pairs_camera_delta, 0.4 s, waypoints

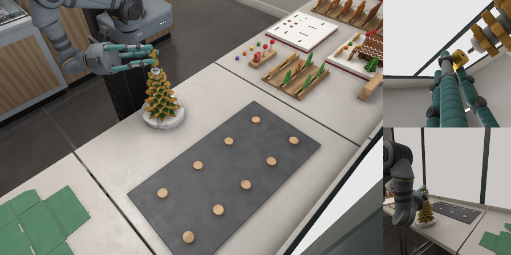R -123 -221 785, 94 0 -34, 27 59 76, 30. Base. Camera 725, -3 -64 -77

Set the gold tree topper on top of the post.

position x=+1 y=+4 z=+4 rotation rx=+5.3 ry=+0.0 rz=-0.3 grip=-11
